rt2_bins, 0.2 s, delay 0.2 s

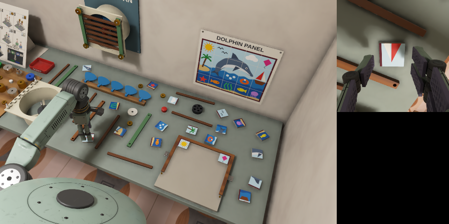R 580 382 58, 0 0 -100, -89 -45 0, 54. Base. Camera 49 -200 1040, 60 25 -76, 42 -91 4

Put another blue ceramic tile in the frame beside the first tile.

0 128 128 127 128 128 128 140 128 128 128
